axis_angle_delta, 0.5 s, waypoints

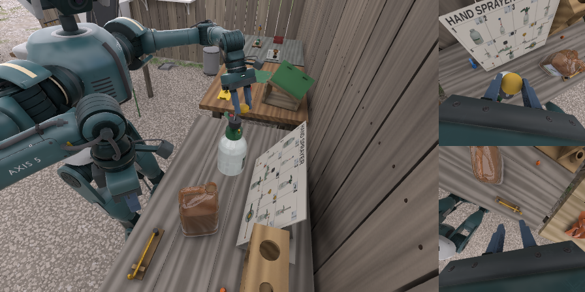R 360 -333 338, -1 0 -100, 64 -77 -1, 31. L 525 95 333, 31 -27 -91, -64 -77 1, 40. Base. Camera 594 -553 746, -16 72 -68, 97 25 3

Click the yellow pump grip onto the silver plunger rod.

right position: 0.0 0.0 0.0
left position: -1.9 1.6 -0.1; rotation: 0.55 0.84 0.00 0.5; gripper: 0.1
base: 0.0 0.0 0.0
